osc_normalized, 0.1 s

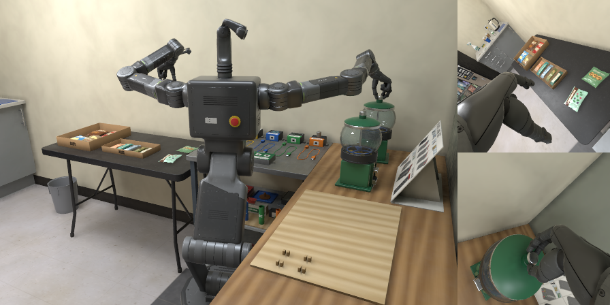R 478 -699 339, 0 0 -100, 35 -94 0, 20, tips 9 29 124, 25 62 125, 6 65 125, -10 40 58, -21 40 53. L 429 429 403, 0 0 -100, -54 -84 0, 96, tips 15 12 123, 24 -104 125, 6 -106 125, -10 -40 66, -21 -39 60. Base. Camera -1524 -365 718, 92 21 -33, 22 -98 -2

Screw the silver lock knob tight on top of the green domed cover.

[0.002, 0.000, -0.001, -0.001, -0.001, -0.034, 0.91, 0.008, 0.003, 0.004, 0.000, 0.000, 0.000, 0.000, 0.000, 0.000, 0.000, 0.000, 0.000, 0.000, 0.000, 0.000, 0.000, 0.000, 0.000, 0.000, 0.000, 0.000, -1.00, 0.000, 0.000, 0.000, 0.000, 0.000, 0.000, 0.000, 0.000, 0.000, 0.000, 0.000, 0.000, 0.000, 0.000, 0.000, 0.000, 0.000, 0.000]
